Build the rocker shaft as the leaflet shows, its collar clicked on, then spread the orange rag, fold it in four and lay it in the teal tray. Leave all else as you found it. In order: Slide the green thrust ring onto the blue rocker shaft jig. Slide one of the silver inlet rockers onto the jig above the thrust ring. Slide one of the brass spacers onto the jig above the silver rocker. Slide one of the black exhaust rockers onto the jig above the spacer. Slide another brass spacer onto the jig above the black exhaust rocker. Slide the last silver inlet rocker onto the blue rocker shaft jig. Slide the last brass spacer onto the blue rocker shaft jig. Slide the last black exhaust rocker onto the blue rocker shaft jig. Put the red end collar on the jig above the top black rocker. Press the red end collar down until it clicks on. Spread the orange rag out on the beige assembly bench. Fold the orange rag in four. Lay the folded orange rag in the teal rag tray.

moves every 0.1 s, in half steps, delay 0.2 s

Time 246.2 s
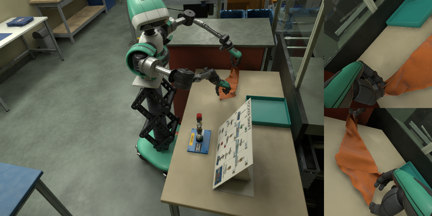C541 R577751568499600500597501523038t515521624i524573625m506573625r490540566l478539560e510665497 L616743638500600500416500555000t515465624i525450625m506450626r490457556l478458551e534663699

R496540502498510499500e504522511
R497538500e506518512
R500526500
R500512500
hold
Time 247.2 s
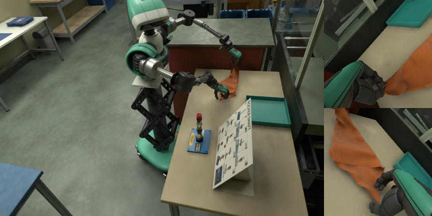C541 R577761568501600500599499510036t515521624i523572625m506572625r490540566l478539560e511673501 L616743638500600500416500555000t515465624i525450625m506450626r490457556l478458551e534663700

Rt500504500i500497500m500496500
Rt500504500
Rt500505500i500497501m500496501
Ri500497501m500496501
Rt500506500i500496501m500496501
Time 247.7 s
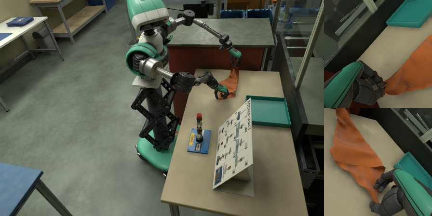C541 R576760568500600500599500511029t515523625i523568625m506566625r490540566l478539560e511673500 L616743638500600500416500555000t515465624i525450625m506450626r490457556l478458551e534663700

Rt500505500i500495500m500495500
Rt500505500i500494500m500495500
Rt500505500i500494500m500495500
Rt500505500i500495500m500495500
Rt500506500i500495500m500495500
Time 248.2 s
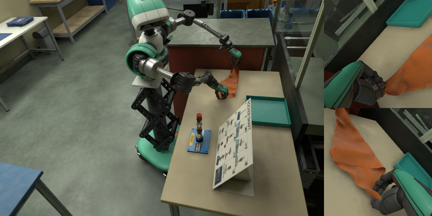C541 R577760568501600501599499511014t515531625i523561625m506558625r490540566l478539560e511673500 L616743638500600500416500555000t515465624i525450625m506450626r490457556l478458551e534663700

Rt500507500i500495500m500495500
R497516497t500507499i500495500m500495500
Rt500509499i500494500m500495500
Rt500510499i500494500m500494500
Rt500510499i500494499
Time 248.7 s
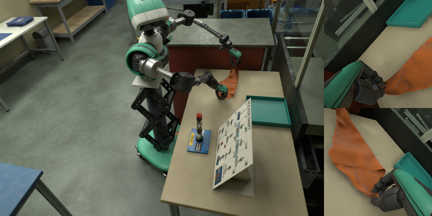C541 R576760568500600500599500511004t515534626i524553626m506551626r490540566l478539560e511673500 L616743638500600500416500555000t515465624i525450625m506450626r490457556l478458551e534663700

Ri500498499m500498499
Rt501515495i498495498m500495497r500500499l500500499
R497514497t502523492i497492497m499491495r500500497l501500497
R497500500t502526490i497491496m499489494
R500482503r500500497l501501497
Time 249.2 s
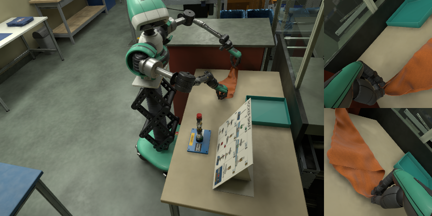C541 R576760568500600500599500511000t515535626i523548625m507549626r490540565l478539559e511673500 L616743638500600500416500555000t515465624i525450625m506450626r490457556l478458551e534663700

R502462507r500500497
R502448510m497490495r500500497l500500498e503470497
R500452510r500500497l500500498e504470501
R502460507l500500498
R500478503r500501497l500501498
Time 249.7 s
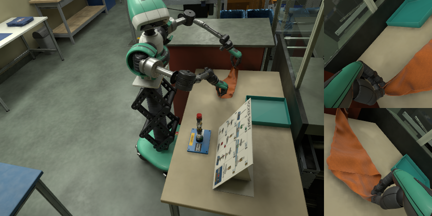C541 R576752570500600500599500511000t515536626i524550625m508549626r490540560l479540555e511669500 L616743638500600500416500555000t515465624i525450625m506450626r490457556l478458551e534663700

Rl500501498
hold
R500500500r500501499l500501499
Rl500501499
Rr499501499
Rr499501499
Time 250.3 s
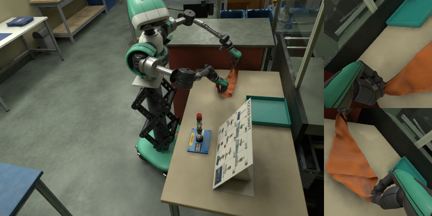C541 R576749570499600500599501511000t515536626i524549625m508548626r490542557l478541551e512666499 L616743638500600500416500555000t515465624i525450625m506450626r490457556l478458551e534663699

hold
hold
Rr500501500
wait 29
R494472498500494503500 L491474498502504501500
R487444494501488506500 L481448498503510503500
R479422491501482506500 L468428498503514505500
R472414490499480507500e476440470 L460420496503518505500
R467410486498478509500e473438473 L453418495505518507500
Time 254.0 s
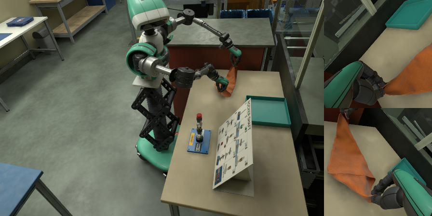C541 R575743570498600500599502515000t515536626i524549625m508549626r490543556l478542551e510663497 L615738638499600501418499557000t515465624i525450625m506450626r490457556l478458551e533661701

R461412484497478510500e467444471 L445420494505518507500
R457416483498478509500e461452469 L440424495507520508500e484486513
R453420482498478509500 L435426494507520508500e472486521
R450426480497478507500 L428432493505518507500e471488520
R448428478497478507500 L425436494505518507500
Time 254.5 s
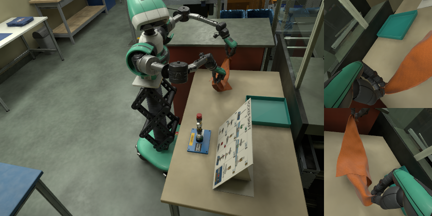C541 R566721566492600497594509534000t515536626i524549625m508549626r490543556l478542551e502649489 L602717637495600506429493570000t515465624i525450625m506450626r490457556l478458551e525657708

R445434479495480509500 L421442493507520508500
R444438477495480509500 L421444493507520508500
R444440477495480509500 L419446491508518506500
R441444478497480507500 L417450492508518506500
R438448478497480507500 L414452492506520505500
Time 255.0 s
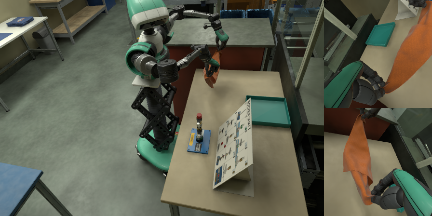C541 R552703560487599492585515550000t515536626i523549625m508549626r490543556l478542551e490641482 L582701636492599512442486580000t515465624i525450625m506450626r490457556l478458551e517655713

R438450475497480507500 L412454491506520505500
R436454474495480509500 L411458492508518506500
R438458475494482508500 L412464491508518506500
R445466479495484506500 L424472492506516505500
R457476483496488505500 L441480496505512504500
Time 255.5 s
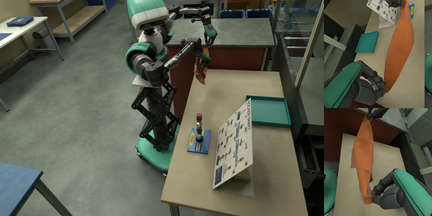C541 R536689554484598486574522564000t515536626i523549625m508549626r490543556l478542551e477640476 L560689634492598520457479587000t516465624i525450625m506450626r490457556l478458551e511654716

R476488491 L467488499
L488494498502502504500
hold
R504504498 L504504498
R511526496 L511526499
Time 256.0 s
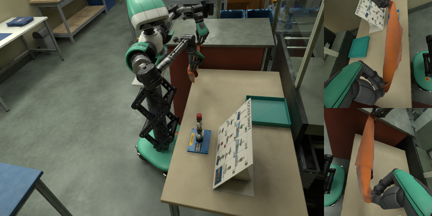C541 R526684550483597482568525569000t516536626i523549625m508549626r490543556l478542551e470641473 L547684633491597524465475590000t516465624i525450625m506450626r490457556l478458551e509654717

R521548494503500500500 L522548495498500499500
R537558489504498498500 L540558492494500498500
R557554484504500495500 L557554487493500497500
R570546480505500494500e519510505 L572546484493500497500
R579538479506500492500 L581538483493500497500
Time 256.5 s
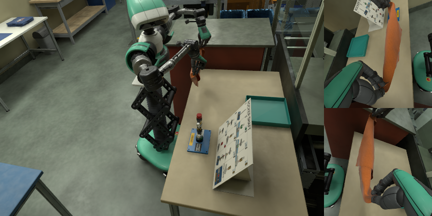C541 R531692549483597483567524570000t516536626i523549625m508549626r490543556l478542551e472644473 L552692632491597522465476590000t516465624i525450625m506450626r490457556l478458551e510655716

R582534479506500492500e516508503 L582534481491500495500e538490479
R580532477506500492500e529516508 L582530481489500494500e538478479
R574540478506500492500e532522508 L578536483492500494500e536490478
R572546481506500492500e531522510 L572548484491500495500e537502476
R566558482506500492500e531524510 L568558486491500495500
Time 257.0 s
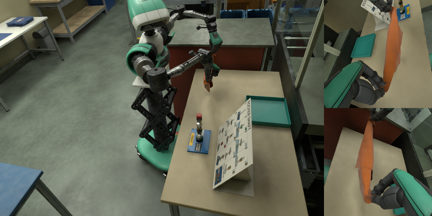C541 R551703544487599488569517571000t515536626i523549625m508549626r490543556l478542551e479647475 L572703627493599515465483592000t516465624i525450625m506450626r490457556l478458551e520654711

R564562482505500494500 L567560487494500495500
R562564484503500493500 L564562488494500495500
R562562484503500493500 L563564486493500497500
R559564484506500492500 L563564486493498497500
R559564484506500492500 L563564486494498495500
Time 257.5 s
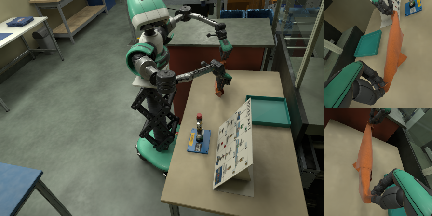C541 R569718539492599493569510572000t515536626i523549625m508549626r490543556l478542551e488654478 L590718623496599509465490593000t516465624i525450625m506450626r490457556l478458551e530656704

R559566484505500494500 L560564487494500495500
R559566484505500494500e536538529 L560566487492500494500e534526458
R555566486505500494500 L558566488494500495500
R553562486503502493500 L556560489494500495500
R544548490 L544546490
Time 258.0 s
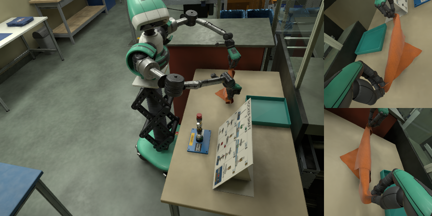C541 R585736535497600498569504572000t515536626i523549625m508549626r490543556l478542551e498665485 L606736619498600503464496593000t516465624i525450625m506450626r490457556l478458551e540663693

R535530492503500497500 L533532491
R518514497 L518514494
hold
R500498500 L500498500
R500498500498500499500
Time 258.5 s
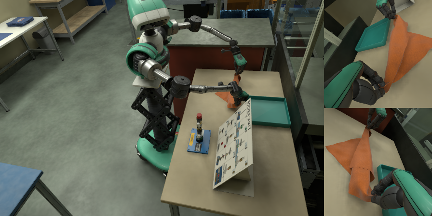C541 R596747533499600501570500572000t515536626i523549625m508549626r490543556l478542551e504673492 L616747616500600501464499593000t516465624i525450625m506450626r490457556l478458551e545670684

R500498500
hold
Li496509497
Lt501487496i498503499m500503497r500501501l500501501
L499498502t500502499i501489501m501488500r500502504l501502503
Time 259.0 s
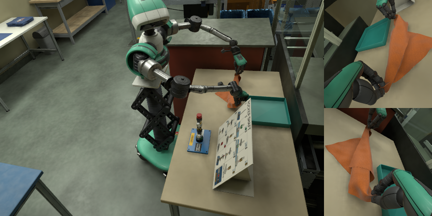C541 R596747533500600500570500572000t515536626i523549625m508549626r490543556l478542551e504673492 L617747616500600500464500593000t516465624i525450625m506450626r490457556l478458551e545670684

L502498501499500502500t500515500i502478501m501476500r500502508l500501505
Lt500520500i500478500m500479500r500501505l501502507
L500500500t500515501i499484499m500485500
Lt500506500i498492499r500500502
L501486511l500500501
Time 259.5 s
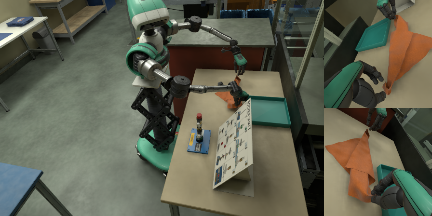C541 R596747533500600500570500572000t515536626i523549625m508549626r490543556l478542551e504673492 L617746616500600500464500593031t515477624i526431626m507430625r490459562l478460556e545670683

L504468524r500500502l500500501
L505450525r500500502
L501442518
L472452506500498500500e481468533
L437470495500494500500
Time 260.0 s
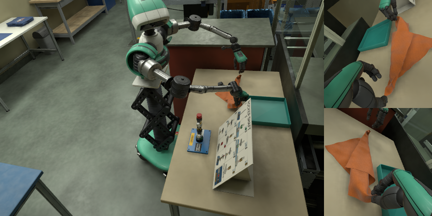C541 R596747533500600500570500572000t515536626i523549625m508549626r490543556l478542551e504673492 L618741620500600500464500593044t515483624i524423625m507424625r490459565l479461560e544668686

L411486489500492500500
L399496488500492500500
L398504487499492502500
L399510485499492502500
L399516485499490502500e462496534
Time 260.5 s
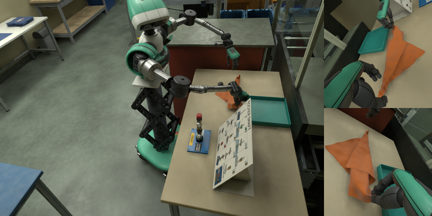C541 R596747533500600500570500572000t515536626i523549625m508549626r490543556l478542551e504673492 L601734619501600500459500591044t515483624i524423625m507423625r490459566l479461560e535662698

L398518487499490502500e465494531
L398518487500492503500e467504525
L400518486500492503500e468512523
L416508489500492500500
L434508493
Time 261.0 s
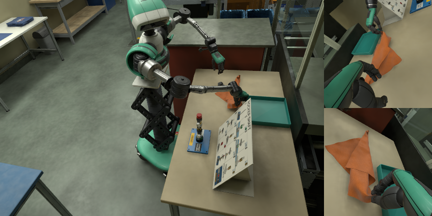C541 R595747533500600500570500572000t515536626i523549625m508549626r490543556l478542551e504674492 L574738616500600500452500588044t515483624i524423625m507423625r490459566l479461560e525661708

L463502495500498500500
hold
L498500499
hold
hold
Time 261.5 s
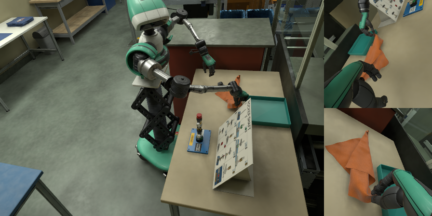C541 R595747533500600500570500572000t515536626i523549625m508549626r490543556l478542551e504673492 L560739614501600499448501586044t515483624i524423625m507423625r490459566l479461560e520663711

hold
hold
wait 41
L512502476500512500500
L522506451502526501500
L532506436502536501500
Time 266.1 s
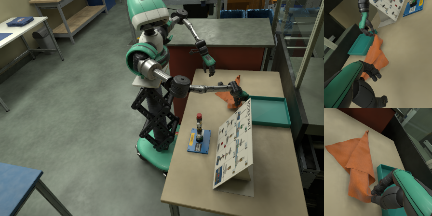C541 R596747533500600500570500572000t515536626i523549625m508549626r490543556l478542551e504673492 L560739614500600499448501586044t515483624i524423625m507423625r490459566l479461560e520663711

L534508432500538500500
L533510431500538500500
L531512433500538500500e560500430
L532518436500538500500e552508429
L529528439498536499500e545526426
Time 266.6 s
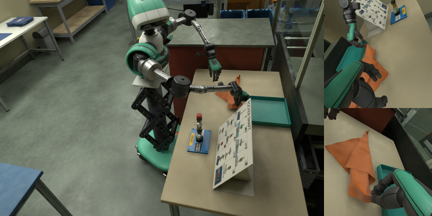C541 R596747533500600500570500572000t515536626i523549625m508549626r490543556l478542551e504673492 L567741599499600501476499597044t515483624i524423625m507423625r490459566l479461560e537662696

L524544448498534499500e533540434
L518556458498528499500e524548439
L510560475500516500500e514544454
L506554487498506499500e506530474
L503544497e501524486
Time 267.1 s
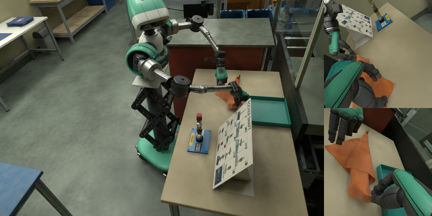C541 R596747533500600500570500572000t515536626i523549625m508549626r490543556l478542551e504673492 L574751584499600501508500600044t515483624i524423625m507423625r490459566l479461560e548669678

L502536501
L502520501
hold
hold
hold
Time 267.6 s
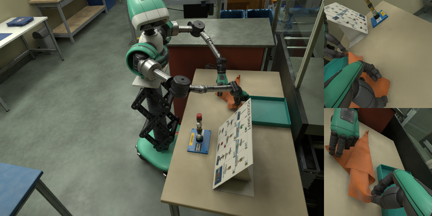C541 R596747533500600500570500572000t515536626i523549625m508549626r490543556l478542551e504673492 L575761582499600500510500599044t515483624i523424625m507424625r490459566l479461560e548676673

hold
Lm499499501
hold
L499502502503500500500
hold
Li501500500
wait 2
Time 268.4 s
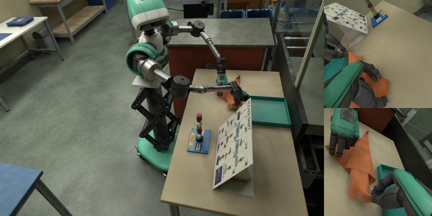C541 R595747533500600500570500572000t515536626i523549625m508549626r490543556l478542551e504673492 L575761582500600500510500599044t515483624i523424625m506424625r490459566l479461560e548676673

hold
hold
hold
Li499500500m500498500
hold
Lm501498501
hold
hold
hold
Li500501500
hold
hold
hold
Lm500499501
hold
hold
L499504502
Li500499500
Lm499498500
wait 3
Lm500499501
Li501500500
hold
Lt500495500i500505500m501504500
L500506503
Lt500495500i500505500m500505500
L499508504503500500500t500496500i500505500m500504500
Lt500496500m500504500
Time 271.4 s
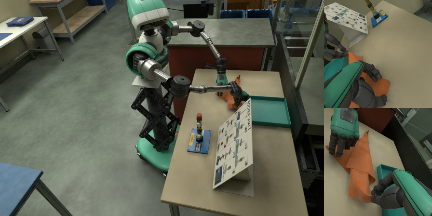C541 R595747533500600500570500572000t515536626i523549625m508549626r490543556l478542551e504673492 L575761582500600500510500599038t515479624i524427625m507426625r490459566l479461560e548676673

Lt500496500i500505500m500504500
Lt500496500i500504500m500504501
Lt500495500i500504500m500504501
Lt500495500i500504500m500504500
Lt500495500i500504500m500505500
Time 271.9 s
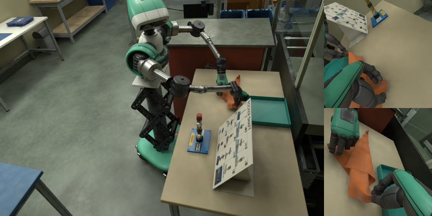C541 R595747533500600500570500572000t515536626i523549625m508549626r490543556l478542551e504673492 L575761582500600500510500599027t515475625i524433625m506433625r490459566l479461560e548676673

Lt500495500i500504500m500504500
Lt500494499i500504500m500504500
Lt499494499i500504500m500504500
Lt500494499i500504500m500504500
Lt500496500i500504500m500504500
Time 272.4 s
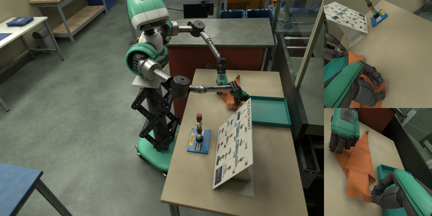C541 R595747533500600500570500572000t515536626i523549625m508549626r490543556l478542551e504673492 L575761582500600501510499599016t515470625i524439625m506439625r490459566l479461560e548675673

Lt500497500i500504500m500504500
Lt500497501i500503501m500504501
Lt500496500i500503501m500504501
Lt500495500i500504500m500505500
Lt500493499i500506499m500506499
